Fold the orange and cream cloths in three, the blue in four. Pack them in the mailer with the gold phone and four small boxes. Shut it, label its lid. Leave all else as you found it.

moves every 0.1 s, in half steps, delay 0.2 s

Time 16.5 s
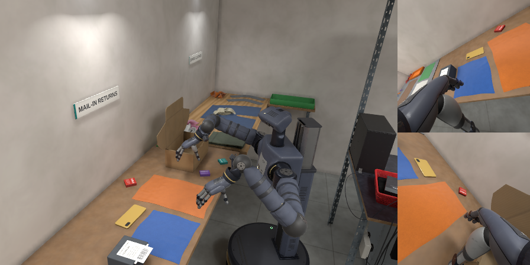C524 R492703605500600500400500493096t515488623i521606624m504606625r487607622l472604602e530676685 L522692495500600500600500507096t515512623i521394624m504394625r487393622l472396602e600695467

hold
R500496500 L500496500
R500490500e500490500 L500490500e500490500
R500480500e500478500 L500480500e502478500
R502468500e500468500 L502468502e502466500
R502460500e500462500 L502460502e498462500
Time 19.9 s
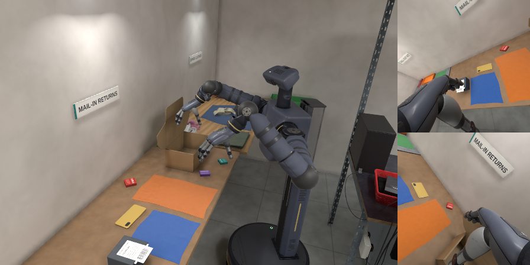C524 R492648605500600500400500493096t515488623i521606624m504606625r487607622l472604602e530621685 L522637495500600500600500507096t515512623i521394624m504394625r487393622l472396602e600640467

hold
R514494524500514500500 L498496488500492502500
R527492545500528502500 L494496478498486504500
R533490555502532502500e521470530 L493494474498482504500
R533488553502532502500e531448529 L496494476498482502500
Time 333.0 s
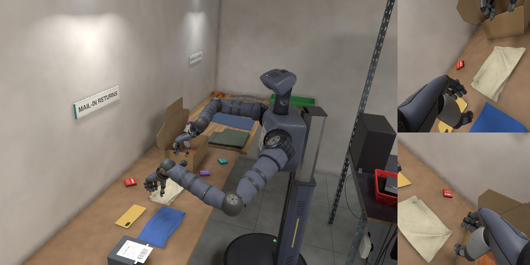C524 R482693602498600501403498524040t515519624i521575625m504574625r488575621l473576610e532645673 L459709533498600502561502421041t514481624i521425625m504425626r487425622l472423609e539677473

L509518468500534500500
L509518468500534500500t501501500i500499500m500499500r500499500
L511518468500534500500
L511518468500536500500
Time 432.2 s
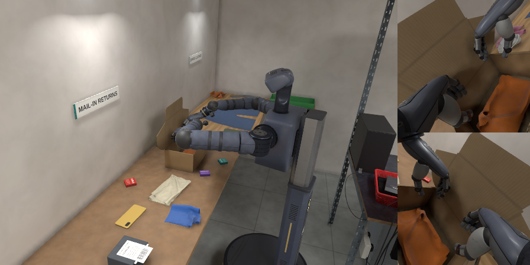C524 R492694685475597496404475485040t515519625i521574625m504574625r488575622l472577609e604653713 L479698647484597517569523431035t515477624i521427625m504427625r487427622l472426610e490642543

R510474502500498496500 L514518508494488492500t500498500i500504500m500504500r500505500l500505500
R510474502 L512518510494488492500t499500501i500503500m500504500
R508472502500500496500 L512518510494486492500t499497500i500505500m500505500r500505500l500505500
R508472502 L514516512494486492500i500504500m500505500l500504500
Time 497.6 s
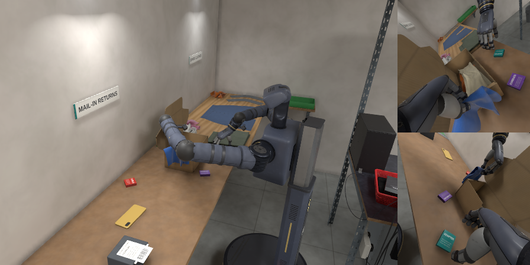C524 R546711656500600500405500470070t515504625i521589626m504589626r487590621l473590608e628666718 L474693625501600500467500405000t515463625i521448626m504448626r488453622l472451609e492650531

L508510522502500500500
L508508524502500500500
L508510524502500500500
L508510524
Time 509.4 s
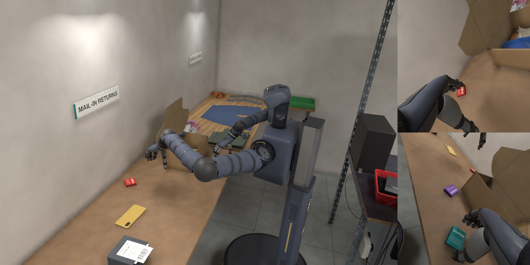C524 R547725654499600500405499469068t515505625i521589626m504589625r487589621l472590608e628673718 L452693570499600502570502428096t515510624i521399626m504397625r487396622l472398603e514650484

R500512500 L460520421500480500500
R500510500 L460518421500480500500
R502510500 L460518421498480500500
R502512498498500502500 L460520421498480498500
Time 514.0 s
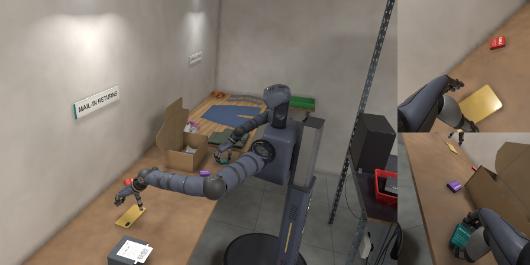C524 R547733654498600499405498469045t515513624i521573626m504573625r487573621l472569609e629676717 L428720522500600500591500459096t515510624i521399626m504397625r487396622l472398603e520661476

L500534498500498502500t500497501i500501500m500503500r500503500
L500544498500498504500t500493502i500499500m500501500l500502501
L502542498t500498501i500501500m500502500
L502532500t500494501i500502500
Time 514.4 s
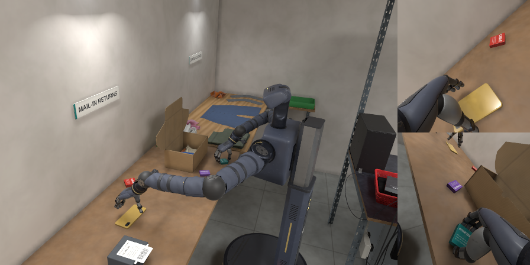C524 R547733654498600499405498469045t515513624i521573626m504573625r488573621l472569609e629676717 L427724522499600500592501460094t515508624i521399626m504399625r487398622l472399604e520661476

L500520500t500502499i500501500
L500514500t500497500i500502500m500502500
L500514500t500504499i500499500m500501500
Lm500499500
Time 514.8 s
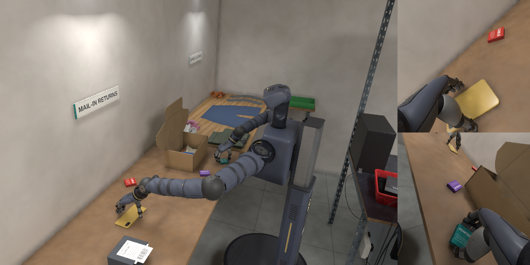C524 R547733654498600499405498469045t515513624i521573626m504573625r488573621l472569609e629676717 L428731522498600500592502460089t515504625i521401626m504400625r487399622l473402605e519662477

Lm500499500
hold
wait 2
L500502500
hold
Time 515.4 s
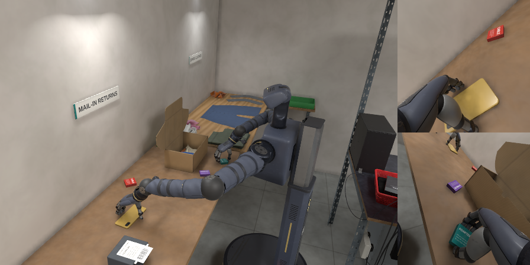C524 R547733654498600499405498469045t515513624i521573626m504573625r488573621l472569609e629676717 L427732522498600500592502460092t515507624i521400626m504400625r487399622l473401605e519662477

L502502500
L502502500
L500504500
Rt499513498m500496499r500498500
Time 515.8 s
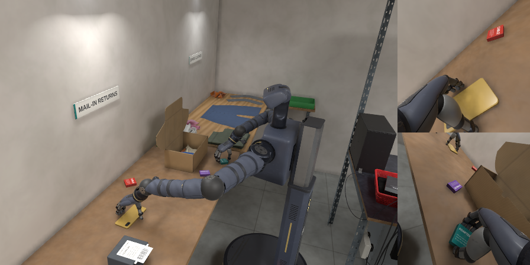C524 R547733654498600499405498469045t515513624i521573626m504573625r488573621l472569609e629676717 L428733522498600500592502460092t515507624i521400626m504400625r487399622l473401605e519662477

hold
hold
Lt500495500i500504500m500505500r500504500l500505502
hold
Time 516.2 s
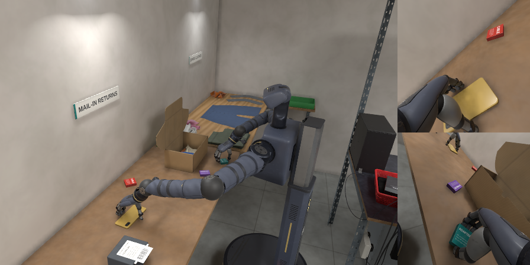C524 R547733654498600499405498469045t515513624i521573626m504573625r487573622l472569609e629676717 L428733522498600500592502460093t515507624i521400626m504400625r487399622l473401605e519662477

Lt500495500m500505500l500505502
Lt500496500i500503499m500505500r500504500l499506501
Lt500495500i500503500m500505500r500504500l499505501
Lt500495500i500504500m500505500r500504500l499503500
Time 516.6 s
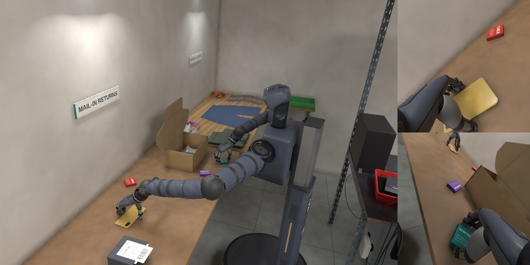C524 R547733654498600499405498469045t514513624i521573626m504573625r487573622l472569609e629676717 L428733522498600500592502460083t515502624i521404626m504405625r487403622l473410609e519662477

Lt500495500i500505500m500505500r500504500l499499499
Lt500495500i500504500m500501500r500504500l499497498
Lt499500500i500504500r500504500l499497498
Rt501513499 L500502500t500496500i500501500m500501500r500506500l499495498
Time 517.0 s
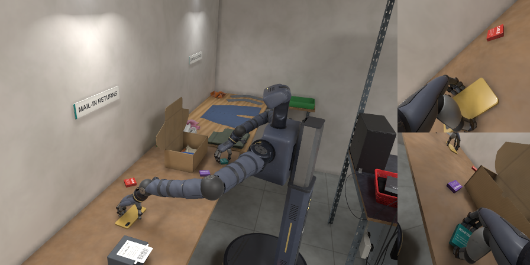C524 R547733654498600499405498469045t514513624i521573626m504573625r487573622l472569609e629676717 L428733522498600500592502460073t515497624i521410625m504410625r487409622l473417611e519662477

Lt500488500i500505500m500504499
L500504500t501479500i500508501m500506500r500502500
Lt501477499i500509500r500502500
Lt501476499i500510500m500506500l499498499
L500504500l499498499
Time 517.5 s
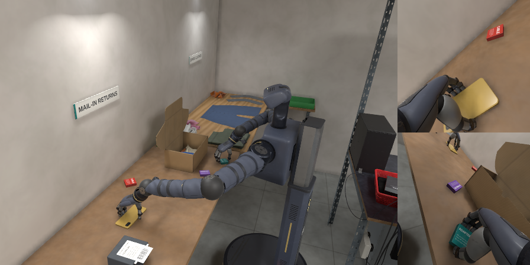C524 R547733654498600499405498469045t515513624i521573626m504573625r487573622l472569609e629676717 L428733522498600500592501460071t515496624i521411626m504411625r487412622l473416611e518662478

L500502500m500507499l499498499
L500502498502500502500l499497498
Ll499496498
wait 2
R498492500 L500498500500500500500
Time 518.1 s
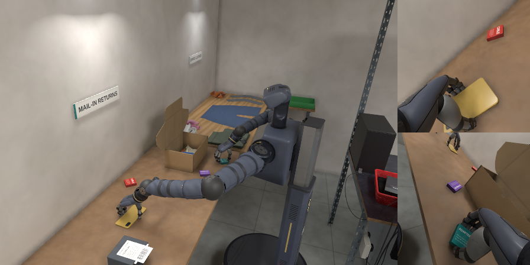C524 R547733654498600499405498469045t515513624i521573626m504573625r487573622l472569609e629676717 L428733522498600501592502460070t515496624i521411626m504411625r487412622l473417611e519662477

R498484500 L498494500
R500478498500500498500 L498488500
R500476500 L500486502
R500474502 L502484502
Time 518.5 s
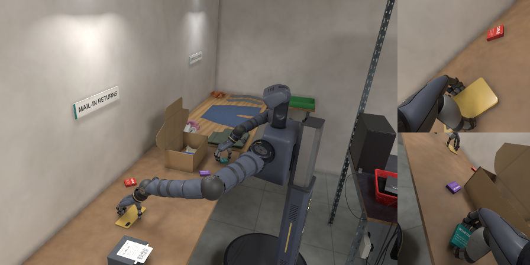C524 R547730654499600499405498469045t515513624i521573626m504573625r487573622l472569609e629675718 L427732521498600500592502460070t515495625i521411625m504410625r487412622l473417611e519662477

R500472502 L502484502
R498470502 L500484502
R498470504 L500484502
R498468504 L500484502
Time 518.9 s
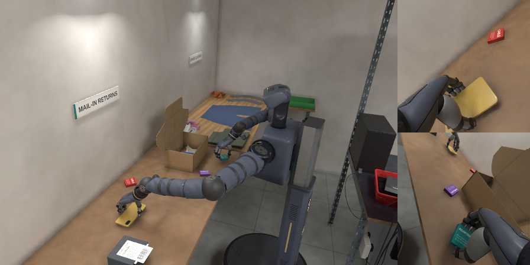C524 R546724654499600499405498469045t515513624i521573626m504573625r487573622l472569609e629672718 L428729522498600501592502460070t515495625i521410625m504410625r487413622l473417611e520662477

R500470502 L502484502
R500482502i499492499r501498499
hold
hold
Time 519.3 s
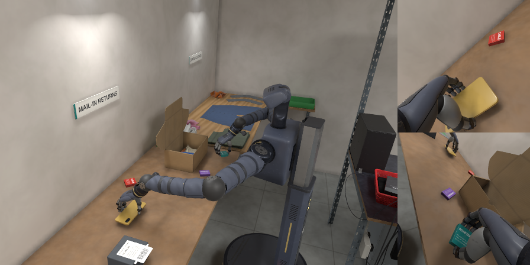C524 R546718655499600499405498469045t515513624i521573626m504573625r488572622l472569609e629670718 L428726522498600501592502460070t515495625i521410625m504410625r487413622l473417611e520662476

R500500500
Lt500475498i499513500m500508500r501503500
Lt500473498i499515500m500509500
Lt500473497m500509499
Lt501473497m500510499r500502500
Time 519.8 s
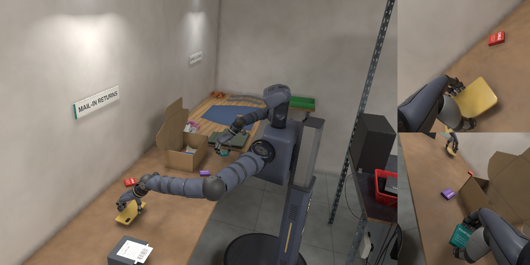C524 R546719655499600499405499469045t515512624i520573626m504573625r488572621l472569609e629670718 L428727522498600501592502460070t515495625i521410625m504410625r488414622l473417611e520662476

hold
Li500516500l500497498
hold
R500496502 L502494502
R492472508502504500500 L506484508
R484446514502506500500 L512472516
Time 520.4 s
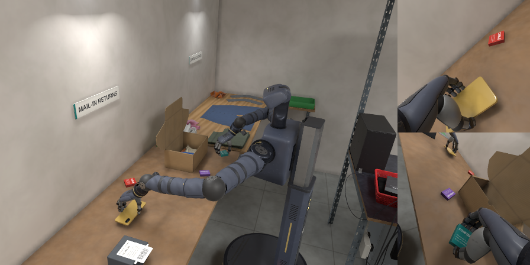C524 R546719655499600499405499469045t515512624i520573626m504573625r488572621l472569609e629670718 L428727522498600501592502460070t515494625i521410626m504410626r488415622l474417611e520662476

R482434516500504500500e492464502 L516466520
R482434516500504500500 L516464520
R480434518500506502500 L516464520
R478438518500506502500 L514466522500502498500
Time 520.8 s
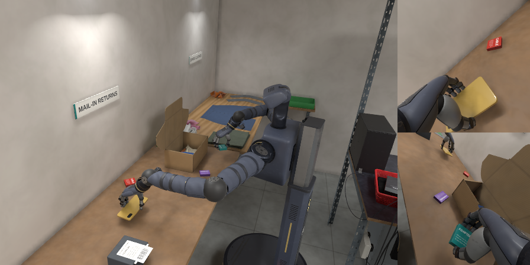C524 R542706658499600500404499472045t515512624i520573626m504573625r488572621l472569609e627663718 L431720526498600501592502460070t515494625i521410626m504410626r488415622l474417611e522662475

R466458521500506500500 L519468530
R454478523r500499500 L523470538500500500500
R448488525500504500500 L523470540
R448488525500506500500 L523470542
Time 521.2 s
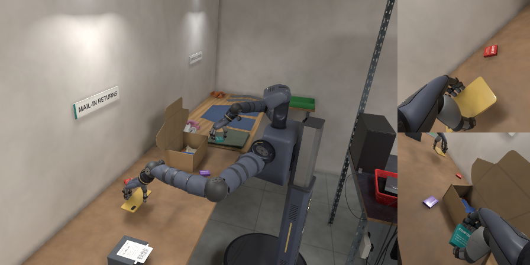C524 R537697662498600500403498476045t515512624i520573626m504573625r488572621l472569609e624660718 L434714531499600501591501459070t515494625i521410626m504410626r488415622l474417611e522662474

R448488525 L525468542
R448488525502504502500e466488493 L525470542
R448488523502506502500 L523470540t502473497r499502500
R448490523 L523470542
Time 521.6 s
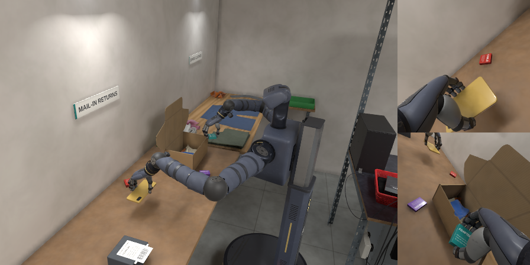C524 R524694668499600500402499479045t515513624i520573626m504573625r488572621l472569609e615659717 L440707541498600501591502460070t515494625i521410626m504410626r488415622l474417611e521661475

R444502525500504500500 L527474547
R440510525500504500500 L529478553
R440516523500504500500 L529480555
R440516523 L529480553
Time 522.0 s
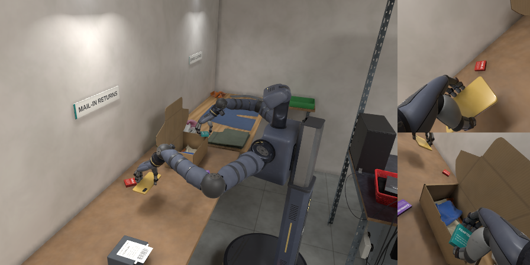C524 R511694673499600500402499483045t515513624i520573626m504573625r488572621l472569609e606659714 L446702551498600501591502460070t515494625i521410626m504410626r487415622l474417611e519658478

R438514523500502502500 L529480553
R442516521500504502500 L529480553
R464528513e474506489 L523486548
R488540504 L519490542
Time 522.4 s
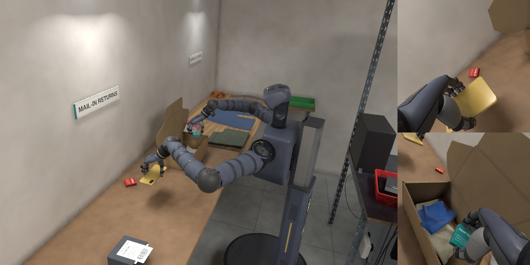C524 R498697678499600500401499485045t515513624i520573626m504573625r488572621l472569609e597661711 L452698563498600501591502460070t516494625i521410626m504410626r487415622l474417611e514655482

R500542500 L517492538
R500544500500502500500 L517492538
R498546502 L515492538e484480522
R498546500 L515494538
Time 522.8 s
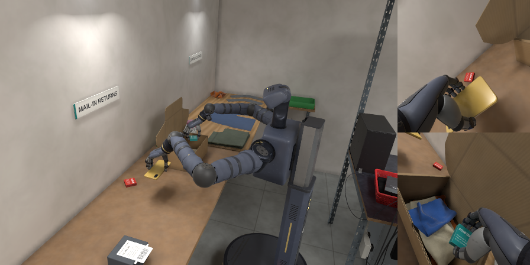C524 R496706679499600500401499486045t515513624i520573626m504573625r488572621l472569609e596664710 L455696572498600501591502460070t516494625i521410626m504410626r487415622l474416611e510653487

R500546500500502502500 L515492538
R500542500 L515492536500498500500
R500534502 L513494528
R500524500 L508496520t500474497m501511498
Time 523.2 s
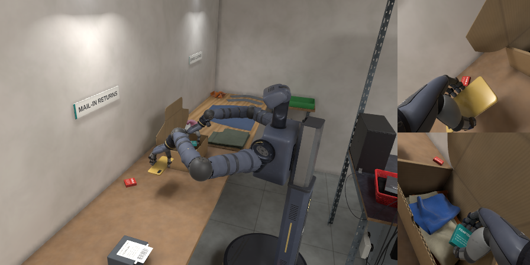C524 R496715679498600500401498487045t515513624i520573626m504573625r488572621l472569609e596668710 L458695579498600501592502460070t516494625i521410626m504410626r487415622l474416611e508650491

R500518500 L506496516
R502516498 L506496516500498500500
R502518500 L506496516
R500518502 L506496516
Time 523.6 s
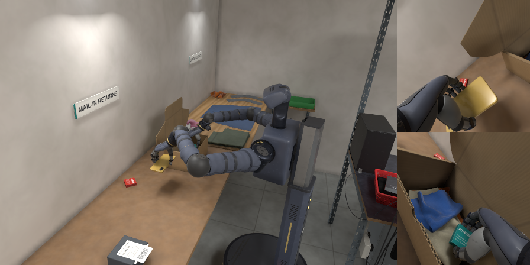C524 R496721679498600500401498487045t515513624i520573626m504573625r488572621l472569609e596672710 L460694584499600501592502461070t515494624i521410626m504410625r487415622l474416611e505648495

R500518500e500500500 L506496516
R500516498 L506496516500498500500
R500510500t501515498i500491498m500495499r499499500l500498500 L504498510
hold
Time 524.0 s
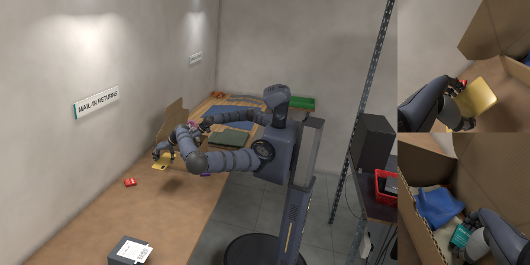C524 R496725679498600500401498487045t515513624i520573626m504573625r488572621l472569609e596673710 L461694587499600500592501462070t515495624i521410626m504410625r487415622l474416611e503646498

hold
hold
hold
hold
R502504500
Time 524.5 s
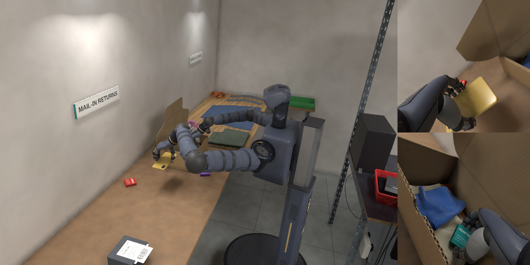C524 R496726679498600500401498487045t515513624i521572626m504572625r487572621l472567609e596673710 L461694588499600500593501462070t515495624i521410626m504410625r487415622l473416610e503646499

R502510498500498498500
hold
R500502500500500500500
hold
R502500500
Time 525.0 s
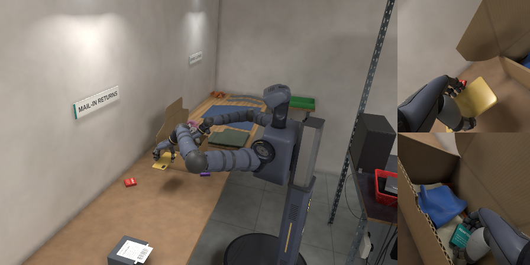C524 R496727679499600500401499486045t515513624i521572626m504572625r487572621l472567609e596673710 L461694588499600500593501462070t515495624i521410626m504410625r487415622l473415610e503646499

hold
Rt500511499i500496499m500499499r500502500l500505501 Lt499473497m500510499l499499499
Rt500503500i500504500m500506500r500507500l501510500
Rt500498500i500510500m500510500l500514500
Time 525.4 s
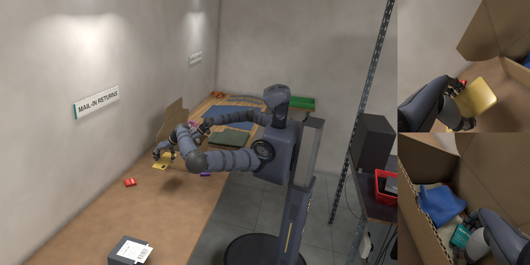C524 R496727679498600500401499486045t515513624i521573626m504573625r487573621l472568610e596674710 L461694588499600500593501462070t515494624i521410626m504410625r487415622l473415610e503646499

Rt500497500i500510499m500510500r500509500l501511499
Rt500496500i500508499l500507500
Rt500498500i500503500m500502500l500505500
Rl500504500
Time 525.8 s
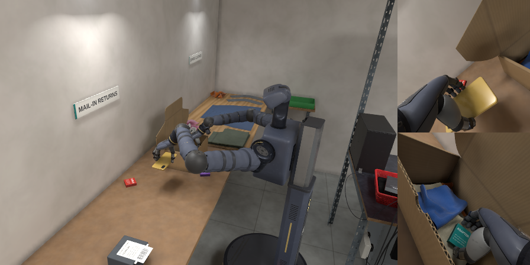C524 R496727679499600500401499486058t515511624i521583625m504583625r487582621l473582609e596673710 L461694588499600500593501462070t514494624i521410626m504410625r487415622l473418611e503646499

Ri500499500
hold
hold
hold
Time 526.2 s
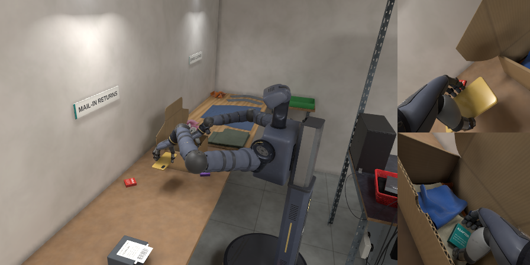C524 R496727679499600500401499486058t515510624i521583625m504583625r487583621l473586609e596673710 L461694588499600500593501462070t514494624i521410626m504410625r487415622l473418611e503646499

R500484500
R500466500
R500458500 Lt501473497l499496498
R500456500
R502450500498500500500
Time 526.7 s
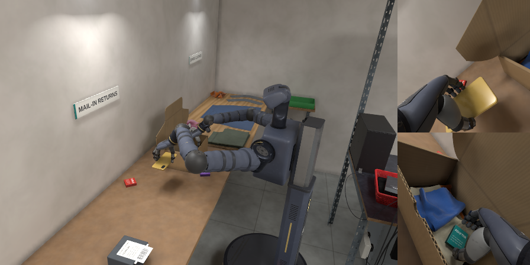C524 R496723679498600500401498486058t515510624i521583625m504583625r487583621l473586609e596672710 L461694588499600500593501462070t514494624i521410626m504410625r487415622l473418611e503646499

R504442502
R504438502
R506438502
R506438500e502466502 Le500500500
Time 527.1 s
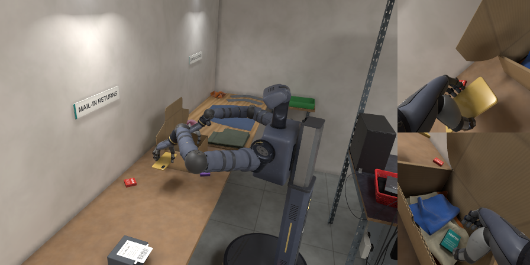C524 R496711679498600499401498486058t515510624i521583625m504583625r487583621l473586609e596668710 L461694588499600500593501462070t514494624i521410626m504410625r487415622l473417611e503646499

R504442500
R502464500
R502488500 Lt502473497l499497498
hold
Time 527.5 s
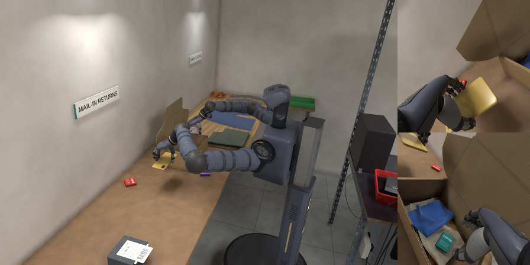C524 R497699679498600499401498486058t515510624i521583625m504583625r487583621l473586609e597661711 L461694588499600500593501462070t514494624i521410626m504410625r487415622l473417611e503646499

hold
R528492499t500498500i500502500m500502500r500502500l500502500 L511498528
R556484497t500496500i500504500m500504500r500504500l500504500 L519498554e481478544
R570480499500498502500 L525498567500498500500e477476556
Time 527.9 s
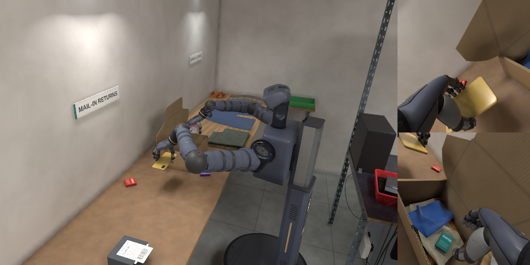C524 R499698679499600499401499486059t515510624i521584625m504583625r487584621l473586609e599661712 L462694590499600501593501462070t515494624i521410626m504410625r487415622l473417611e502646500

R572482499500498500500t500497500i500503500m500503500r500504500l500502499 L525498567e479480558
R568482497t500497500i500503500m500503500r500503500l500502499 L523500566502498502500e481482560
R564482495t500497500i500503500m500503500r500503500l500503499 L521500562
R554490493500498500500l500501500 L521498560500498500500
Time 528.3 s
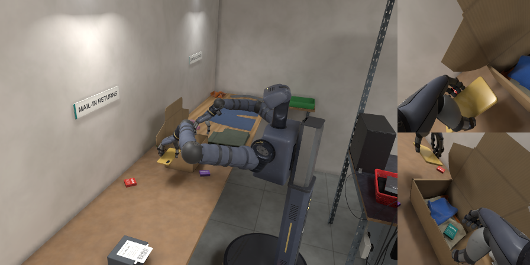C524 R514694679498600500401498486067t515506624i521588625m504588625r487589621l472590609e611659716 L467694604498600501593502463069t515494624i521410626m504410625r487415622l473417611e498641513

R542500491t500498500i500502500m500503500r500503500l501500500 L521498558
R536504489l500501500 L519500558500498500500
R534504487t500498500i500502500m500502500l500503499 L519502556
R534504487 L519500556e497486558
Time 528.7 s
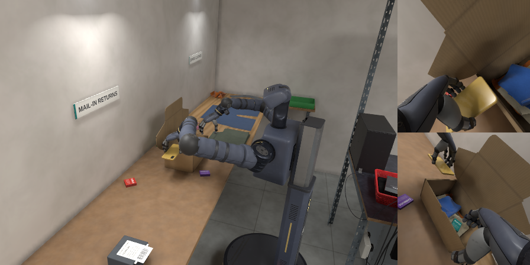C524 R523693677498600500401498485072t515503624i521591625m504591625r487591621l473591608e618659717 L471694615498600501593502464069t515494624i521410626m504410625r487415622l473417611e495639523

R536504487t500498500i500502500m500502500r501502500l500502499 L519498556500498500500
R536504487t500498500 L521498556
R536504487t500497500i500502500m500502500r500502500l500502499 L521500556502498502500
R534504487t500498500 L519500556502498502500
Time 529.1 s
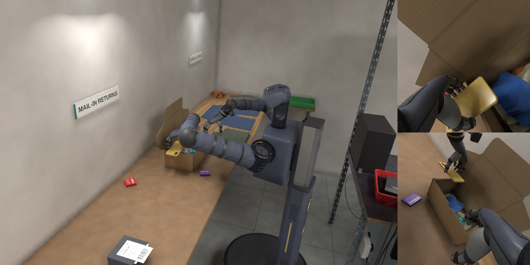C524 R531694674498600500401498485076t515502624i521592625m503593625r487593622l473594608e624660718 L475694628499600500594502465069t515494624i521410626m504410625r487415622l473417611e494637536

R532506487l499503499e528494501 L519502556500498500500
R524514486r500501500 L519506552
R516522482 L517510548
R512528480 L515514544e509502546
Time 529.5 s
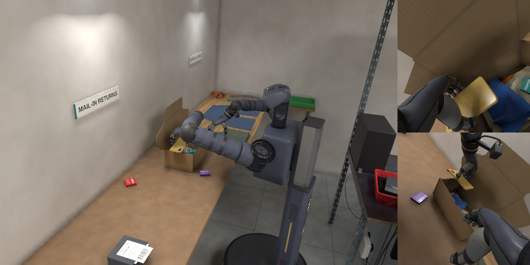C524 R538696671498600500401498485080t515499624i521594625m503594625r487594622l472595607e631660718 L480695641498600501594502467069t515494624i521410626m504410625r487415622l473417611e495637552

R508526480 L513514544
R510526480 L515512544
R510526480 L515516542
R506522482 L509522526
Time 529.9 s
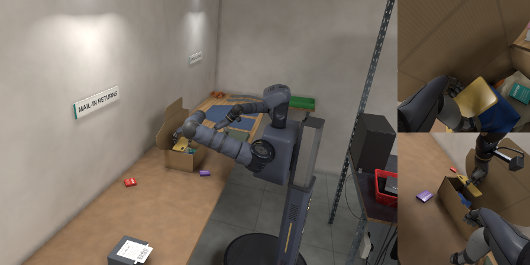C524 R541702667498600500401498485080t515499624i521594625m503594625r487595622l472596607e631662718 L483699651498600501594502467069t515494624i521410626m504410625r487415622l473417611e497639562

R502518486 L502530510
R498516486500502500500 L498532500
R498516486 L500534498
R500518488 L502534500e498514506
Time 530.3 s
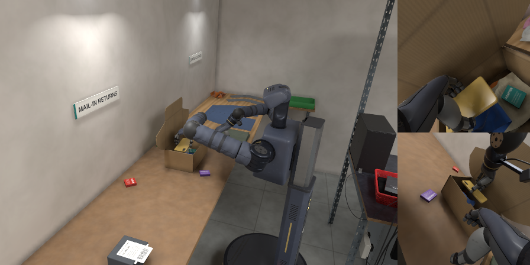C524 R541706664498600500401498485080t515499624i521594625m503594625r487595622l472596607e629664718 L484705655498600501594502467069t515494624i521410626m504410625r487415622l473417611e497642566

R500518490 L502532502e500508506
R500516488500502500500 L500532502
R500516488 L500532500
R500514490 L500528500
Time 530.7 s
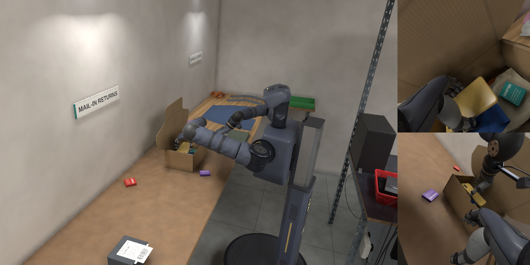C524 R541710661498600500401498486080t515499624i521594625m503594625r487595622l472596607e627665718 L484712655498600501594502467069t515494624i521410626m504410625r487415622l473417611e497645567

R498510492 L500524500
R498506492 L502522500
R498506492 L500520498t500473497r501502500l500498498
R498506492 L500520498
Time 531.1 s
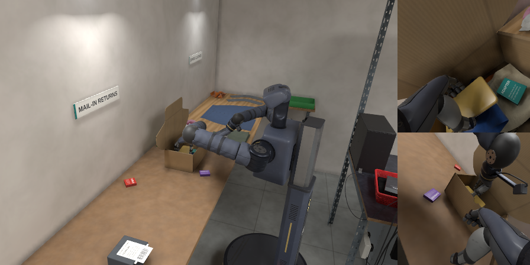C524 R540712659498600500401498487080t515499624i521594625m503594625r487595622l472596607e625667718 L484718655498600501594502467069t515494624i521410626m504410625r487415622l473416611e497649568

R498506492 L500520498
R500504496 L500512500
hold
hold
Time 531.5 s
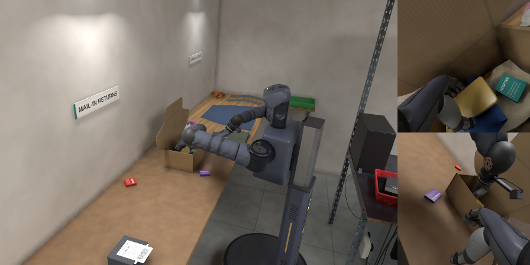C524 R540714658498600500401498487080t515499624i521594625m503594625r487595622l472596607e623667718 L484722655498600501594502467069t515494624i521410626m504410625r488415622l474418611e496651569

hold
hold
L502502500
L502506500
R500500500 L502510500
